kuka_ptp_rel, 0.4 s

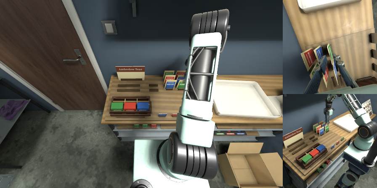R joints 9 52 -20 79 21 53 55, 582 -215 960, 0 1 -100, -100 -1 0, 26. Torso joints 456. Base. Head 0 55. Camera -8 135 1581, 57 0 -82, 0 -100 0

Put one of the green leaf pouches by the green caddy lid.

PTP_REL {A1 0.35, A2 1.38, A3 0.49, A4 0.08, A5 0.39, A6 -1.41, A7 -0.34}
GRIP(12.0)
